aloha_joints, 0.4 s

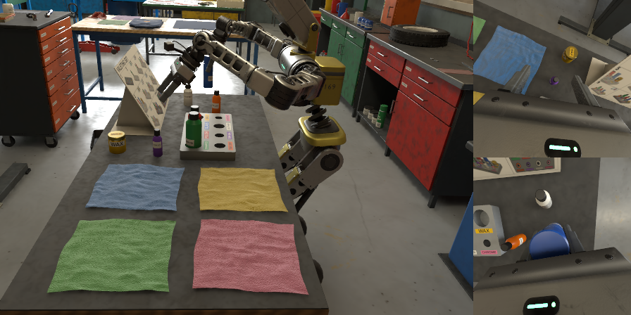R joints 108 62 -86 121 -88 90 -130, 422 -229 994, 34 5 -94, 16 -99 0, 45. L joints 103 62 -80 95 71 -81 42, 565 359 1061, 63 11 -77, 17 -99 0, 82. Torso joints 320. Base. Camera 422 1596 1474, -8 -89 -46, -100 6 6
[1.804, 1.078, -1.393, 1.653, 1.247, -1.422, 0.730, 0.74, 1.880, 1.081, -1.504, 2.108, -1.538, 1.566, -2.271, 0.41, 0.320, 0.000, 0.000, 0.000]

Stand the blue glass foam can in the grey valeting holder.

[1.803, 1.079, -1.393, 1.655, 1.247, -1.421, 0.731, 0.74, 1.924, 0.905, -1.467, 2.016, -1.482, 1.604, -2.235, 0.37, 0.321, 0.000, 0.000, 0.000]
